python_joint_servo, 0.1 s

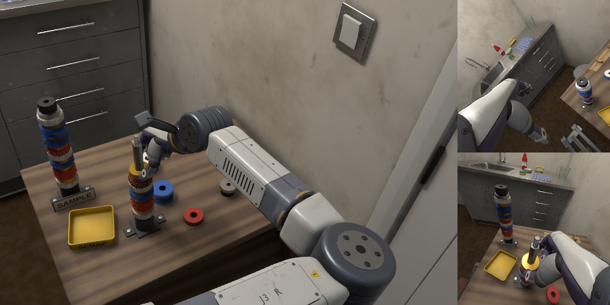R joints 53 75 -54 103 91 -48 26, 553 -322 199, -4 45 -89, 100 8 0, 22, tips 15 21 124, 15 72 125, 6 44 69, -10 40 61, -21 40 55. L joints 101 11 -70 78 62 -97 60, 625 -8 417, 0 0 -100, -100 0 0, 96, tips 15 12 123, 21 -106 124, 4 -106 125, -13 -107 122, -28 -104 102. Torso joints 650. Base. Camera -76 -297 828, 69 -23 -68, -25 -97 7
right.servo_j([0.927, 1.313, -0.945, 1.805, 1.590, -0.841, 0.458])
right.gripper.move(0.022)
right.move_thumb(0.015, 0.021, 0.124)
right.move_index(0.015, 0.072, 0.125)
right.move_middle(0.006, 0.044, 0.069)
right.move_ring(-0.010, 0.040, 0.061)
right.move_little(-0.021, 0.040, 0.055)
left.servo_j([1.764, 0.199, -1.223, 1.354, 1.081, -1.699, 1.045])
left.gripper.move(0.096)
left.move_thumb(0.015, 0.012, 0.123)
left.move_index(0.021, -0.106, 0.124)
left.move_middle(0.004, -0.106, 0.125)
left.move_ring(-0.013, -0.107, 0.122)
left.move_little(-0.028, -0.104, 0.102)
torso.move(0.650)
base.move(0.000, 0.000, 0.000)

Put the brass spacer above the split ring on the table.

right.servo_j([0.984, 1.315, -0.908, 1.813, 1.610, -0.927, 0.482])
right.gripper.move(0.007)
right.move_thumb(0.016, 0.038, 0.120)
right.move_index(0.017, 0.055, 0.121)
right.move_middle(0.006, 0.044, 0.066)
right.move_ring(-0.010, 0.040, 0.058)
right.move_little(-0.021, 0.040, 0.054)
left.servo_j([1.764, 0.200, -1.223, 1.355, 1.081, -1.699, 1.046])
